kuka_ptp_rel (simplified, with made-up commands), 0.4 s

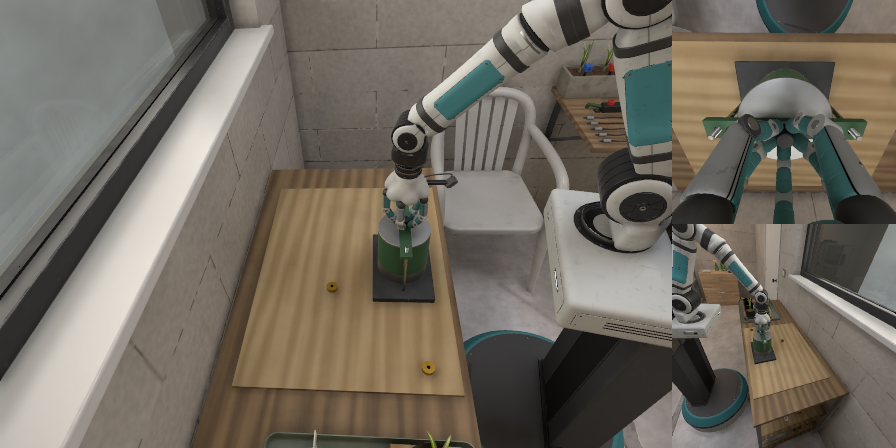R joints 4 14 124 0 41 -52, 482 -27 198, 0 0 -100, 67 74 0, 15, tips 0 -16 147, 16 -5 147, 10 14 147, -9 12 147, -14 -4 146. Torso joints 728. Base. Camera 411 694 903, 23 -67 -70, -96 -27 -6

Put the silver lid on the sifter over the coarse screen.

PTP_REL {A1 0.06, A2 -0.15, A3 0.06, A4 0.00, A5 0.10, A6 -0.06}
GRIP(21.9)
SET_thumb({thumb_x 0.0, thumb_y -11.3, thumb_z 2.6})
SET_index({index_x 14.2, index_y -5.8, index_z 5.0})
SET_middle({middle_x 8.2, middle_y 13.0, middle_z 5.1})
SET_ring({ring_x -9.5, ring_y 12.0, ring_z 4.8})
SET_little({little_x -13.3, little_y -4.5, little_z 3.8})
